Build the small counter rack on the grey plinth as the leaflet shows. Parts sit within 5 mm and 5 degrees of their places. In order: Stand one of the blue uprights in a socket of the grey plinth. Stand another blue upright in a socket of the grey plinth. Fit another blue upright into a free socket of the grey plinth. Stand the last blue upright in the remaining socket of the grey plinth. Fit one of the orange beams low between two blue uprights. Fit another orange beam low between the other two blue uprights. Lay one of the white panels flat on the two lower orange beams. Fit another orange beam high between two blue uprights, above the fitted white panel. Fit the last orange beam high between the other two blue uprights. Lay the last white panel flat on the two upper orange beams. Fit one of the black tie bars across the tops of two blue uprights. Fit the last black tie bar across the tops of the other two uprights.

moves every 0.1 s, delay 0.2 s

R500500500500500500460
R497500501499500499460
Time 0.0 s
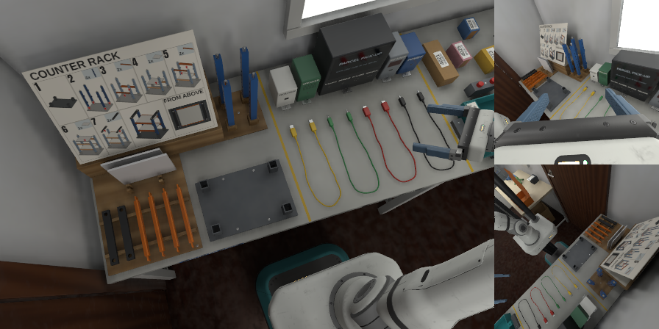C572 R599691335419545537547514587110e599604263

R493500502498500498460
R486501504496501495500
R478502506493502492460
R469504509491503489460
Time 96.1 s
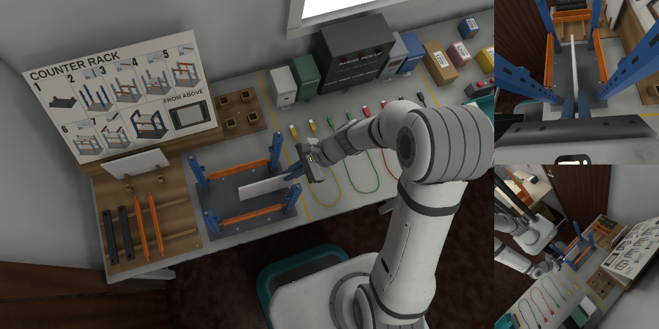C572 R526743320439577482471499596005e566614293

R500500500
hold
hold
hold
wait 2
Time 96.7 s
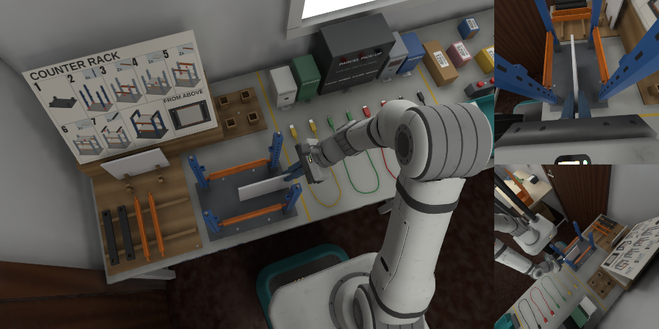C572 R526744320439577482471499596005e566615294

R500500500500500500510
hold
hold
hold
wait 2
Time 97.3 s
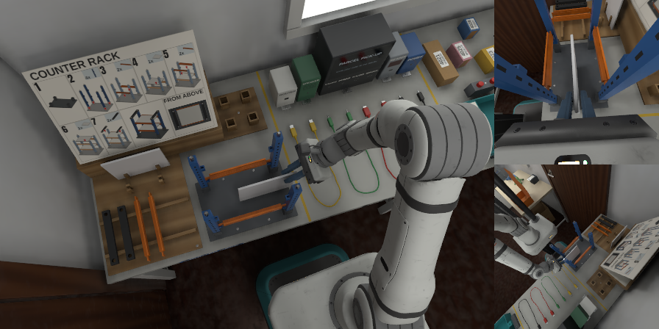C572 R526744320439577482471499596015e566615294

R500501500499500502500
R499503499498500505500
R499507500497500510500
R498509500496500515500
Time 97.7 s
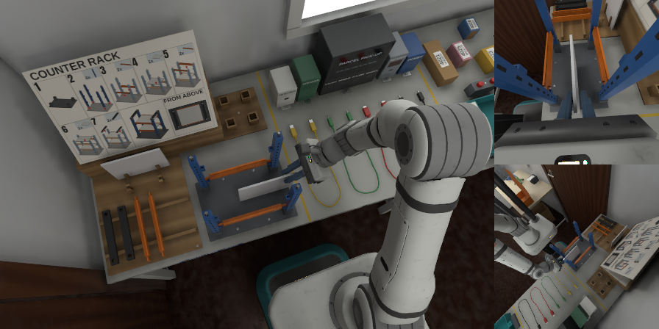C572 R526744320438576481471500596015e566615294

R499510500495500517500
R499511500494500518500
R499511499494500518500
R499510500495500518500
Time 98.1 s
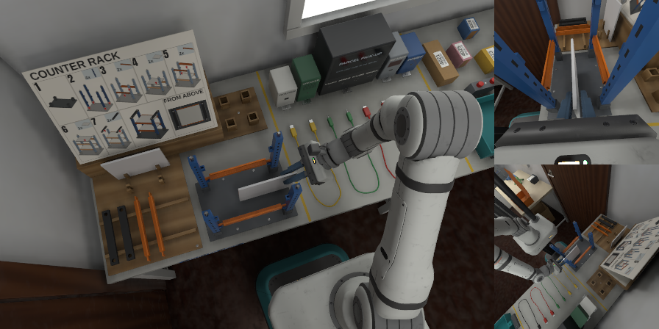C572 R525748320425562477471500596015e570624305

R499510500495501518500
R500510500495501518500
R501510500495500518500
R501509500495500516500
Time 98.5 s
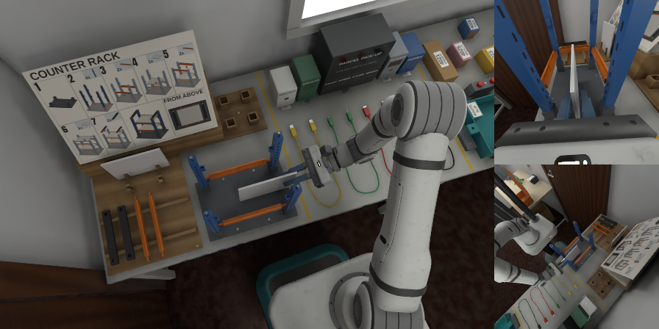C572 R525753320411538473471500596015e576640318

R500506499496500512500
R500504499498500508500
hold
hold
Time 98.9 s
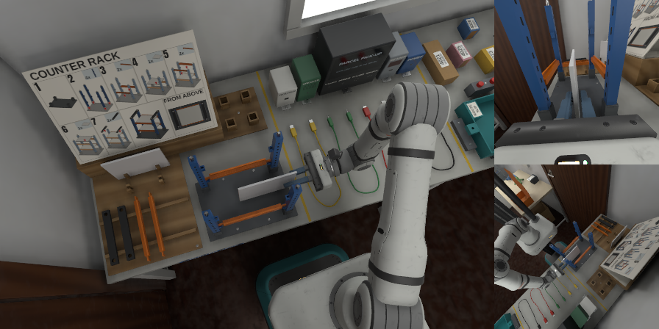C572 R525756320405514471471500596015e580656327

hold
hold
R500500500500500500485
hold
hold
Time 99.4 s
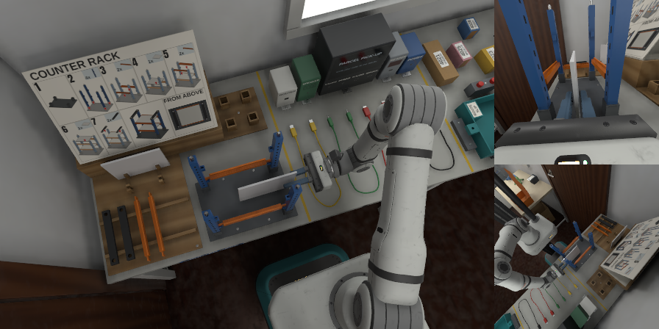C572 R525757320405511471471500596015e581658328

hold
hold
hold
hold
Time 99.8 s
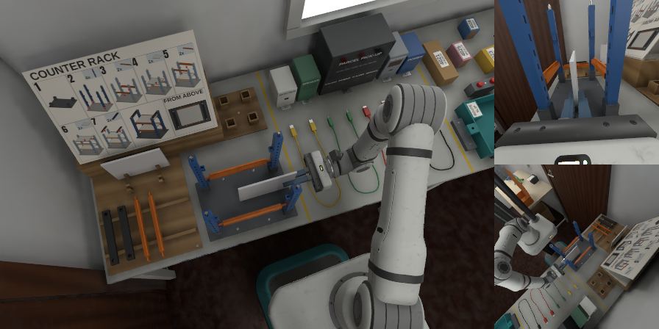C572 R525757320405511471471500596005e581658328

hold
R500496500
R499493500499500500500
R496487499496500499500
R492483497492500498500
R488480495488500497500
R484480494484500496500
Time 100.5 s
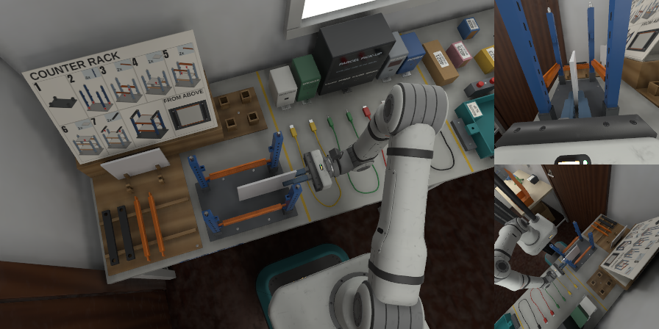C572 R524754320405511471471502596005e580656326

R482480495483500495500
R482479494483500495500
R483479494482500495500
R484480494482500496500
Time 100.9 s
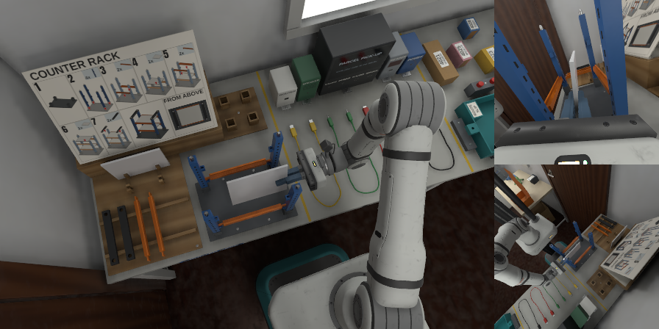C572 R518746317406511469472524593005e574648323

R486484496483500496500
R489488496483500495500
R494492497482500495500
R498497499482500495500
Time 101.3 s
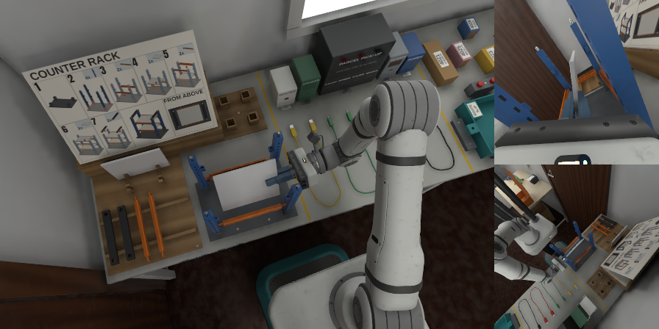C572 R511738315407510466475549583005e567641319

R500499500482500495500
R500500500483500495500
R500500499483500495500
R500500499483500495500
